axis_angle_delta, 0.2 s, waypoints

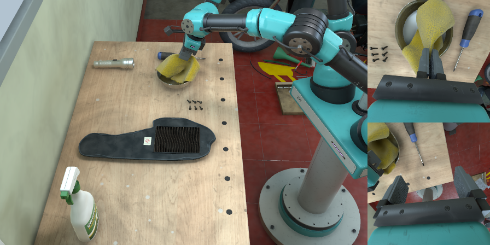R 467 -462 1097, 30 -17 -94, -49 -87 0, 94. L 604 -341 999, 34 -14 -93, -39 -92 0, 5. Camera 988 772 1939, -21 -63 -75, -95 32 0

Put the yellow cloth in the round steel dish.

right position: 0.0 0.0 0.0
left position: 1.0 -0.4 -2.2; rotation: 0.42 0.90 -0.08 0.5; gripper: 0.2
